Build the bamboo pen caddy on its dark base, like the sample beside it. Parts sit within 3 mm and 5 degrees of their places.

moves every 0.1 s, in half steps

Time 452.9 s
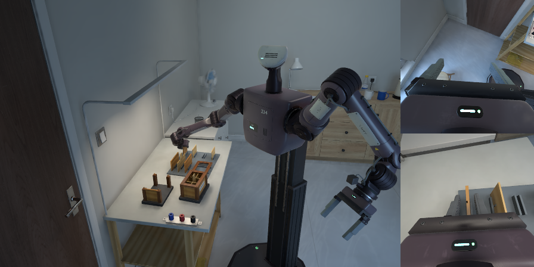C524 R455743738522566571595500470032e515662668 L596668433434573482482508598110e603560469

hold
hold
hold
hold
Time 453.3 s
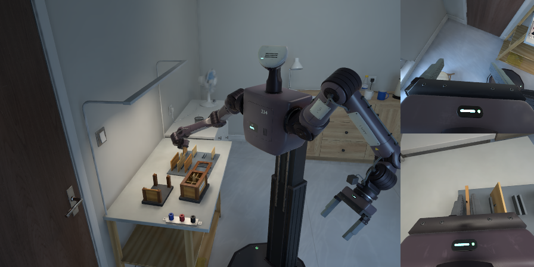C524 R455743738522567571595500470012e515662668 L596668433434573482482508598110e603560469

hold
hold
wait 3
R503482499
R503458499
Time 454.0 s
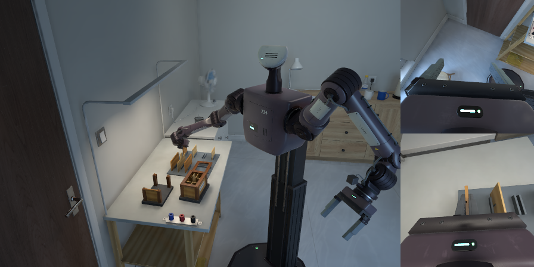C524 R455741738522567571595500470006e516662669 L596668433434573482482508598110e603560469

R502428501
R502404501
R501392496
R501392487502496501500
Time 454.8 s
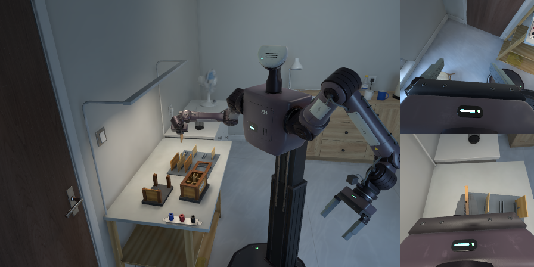C524 R451706722501567575600504495006e538662673 L596668433434573482482508598110e602560469

R468498370496444509500e561490508
R467502368495442509500
R468504366495442509500
R468504364493440508500
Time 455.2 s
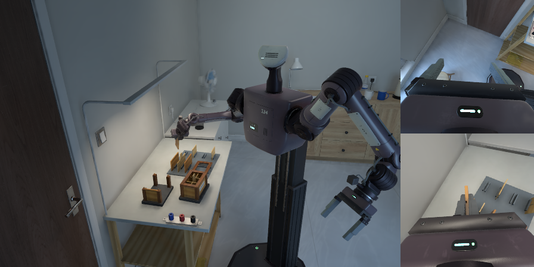C524 R444705694466567566593511536006e548657677 L597668433434573482482508598110e603560469

R469504362491440507500
R472506361492442505500e493454525
R472506359490442505500e500488506
R474504360490440505500e508520490
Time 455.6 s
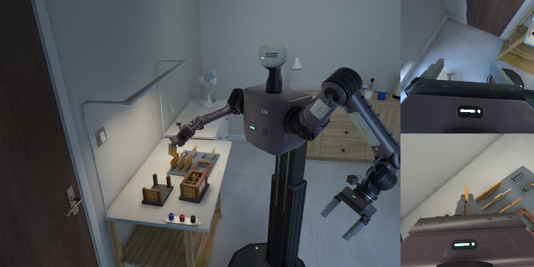C524 R438706667442568545572517568006e547647682 L596668433434573482482508598110e603560469

R475504362490442505500e511544476
R477508369490446505500e497538480
R480518390492454503500e479516492
R487528416493464502500e470504499
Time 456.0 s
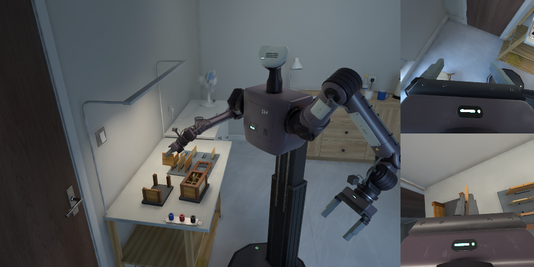C524 R432708636427567511535524591006e546654679 L597668433434573482482508598110e603560469

R492534452496478500500
R498530482
R501518498
hold
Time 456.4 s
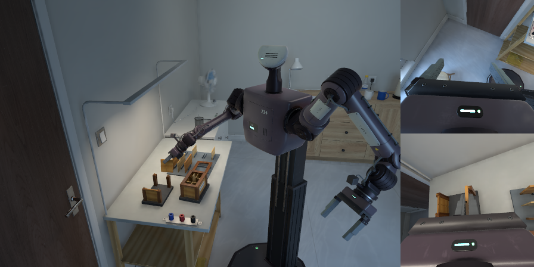C524 R430714630426567503526525593006e542654679 L596668433434573482482508598110e603560469

hold
hold
R485500505498500499500
R469502509497498501500
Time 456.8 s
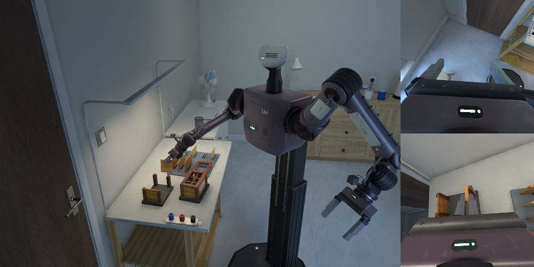C524 R429714630426567502526526593006e542654679 L597668433434573482482508598110e603560469

R461502513
R465504513
R477506509
R490510505498500499500
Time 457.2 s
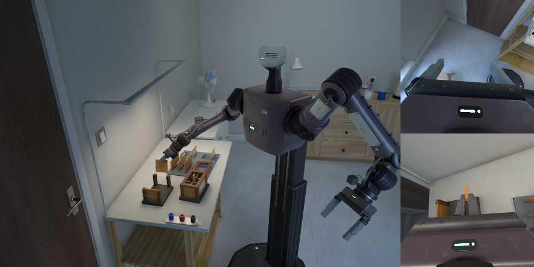C524 R422715632426567501525527593006e537656678 L596668433434573482482508598110e603560469

R497514503
R499518502
R502518501
R502512501
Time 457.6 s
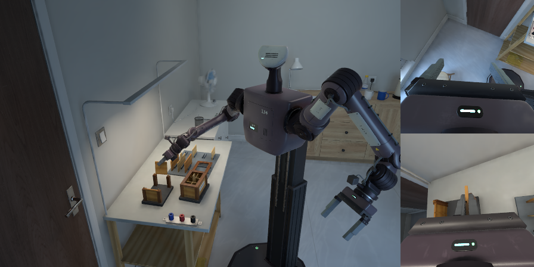C524 R421718632426567501525527593006e536657677 L597668433434573482482508598110e603560469

R502508501
R502506501
R499504502
hold
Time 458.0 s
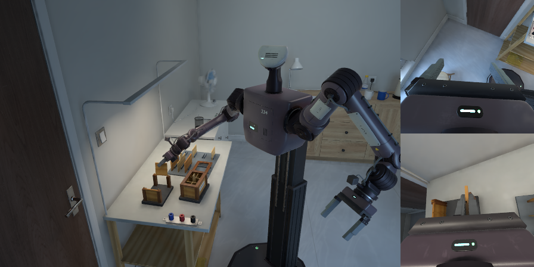C524 R421721633426567501526527593006e535657677 L597668433434573482482508598110e603560469

R499502502503500499500
R500504500506500500500
R501506496513500499500
R501502492522500498500
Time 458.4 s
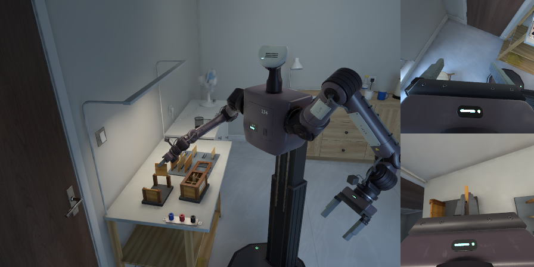C524 R420721632426568504526522594006e533657677 L597668433434573482482508598110e603560469

R501500487524498498500
R501502487524498498500
R502504490518500498500
R501506492513500499500
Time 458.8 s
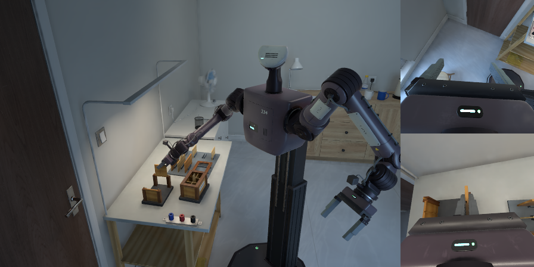C524 R420722629428567516526505597006e525655677 L596668433434573482482508598110e603560469

hold
R503500499
hold
hold
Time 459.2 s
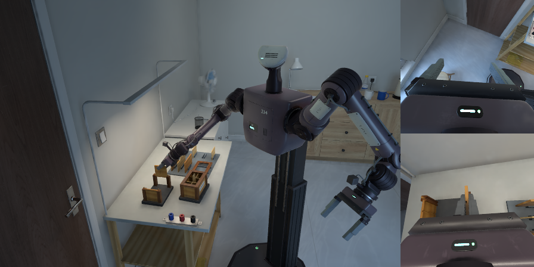C524 R420723629428567518526501597006e523655676 L597668433434573482482508598110e603560469

R502512501
R503528499500500500500
R501542498
R500552500
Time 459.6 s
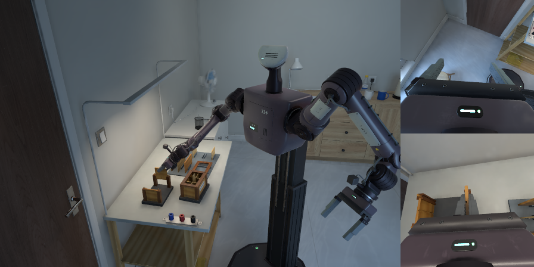C524 R420728629428566519526501597006e521656675 L597668433434573482482508598110e603560469

R502552501
R503546499
R503536499e500522483
R503524499
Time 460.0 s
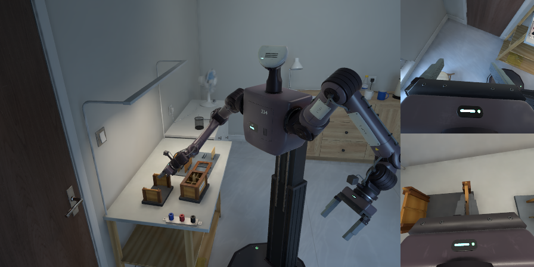C524 R420739629428567519526501597006e519660672 L596668433434573482482508598110e603560469

R502510501500500500500
hold
R502502501
hold
R502500501
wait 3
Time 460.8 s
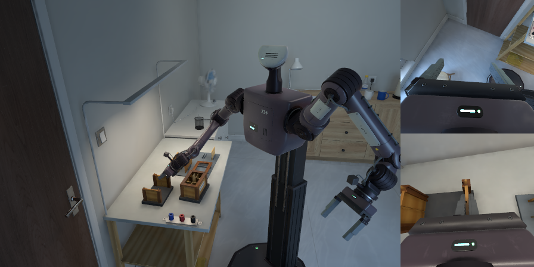C524 R420740629428566519526501597006e519660671 L597668433434573482482508598110e603560469

R502500501500500500515
hold
hold
hold
R499498502
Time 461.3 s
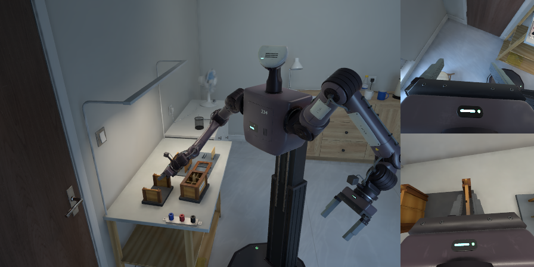C524 R420740629428567519526501597021e519661671 L597668433434573482482508598110e603560469

hold
R501496503
R502484501
R502468501
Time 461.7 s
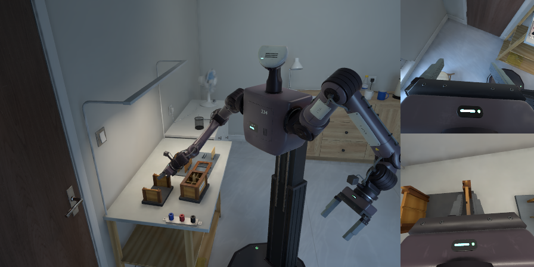C524 R420738629428566519526501597021e519660671 L597668433434573482482508598110e603560469

R502440507500504500500
R504414517500510500500
R511418549500530500500
R519438586500554500511
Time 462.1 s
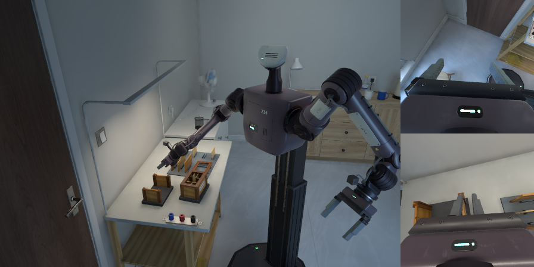C524 R422722636432567530541501591021e523655676 L597668433434573482482508598110e603560469

R525464608500570500500
R529484616500576500500
R531498616500578500500
R533502615502580501500
